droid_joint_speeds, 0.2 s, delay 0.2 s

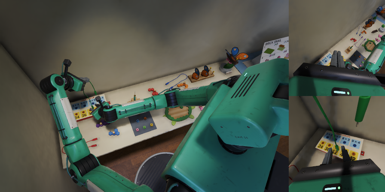R joints 35 7 -61 78 -14 -66 -113, 694 11 129, 79 -4 -61, -4 -100 2, 30. L joints 52 7 -28 76 68 -88 134, 711 -13 382, 7 -74 -67, -100 -10 1, 1. Torso joints 788. Base. Camera 181 268 1108, 27 -46 -85, -80 -60 6

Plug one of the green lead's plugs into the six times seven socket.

[0.03, -0.04, 0.00, -0.13, 0.00, 0.08, 0.02, 0.73, 0.00, 0.00, 0.00, 0.00, 0.00, 0.00, 0.00, 1.00, 0.000, 0.000, 0.000, 0.00]
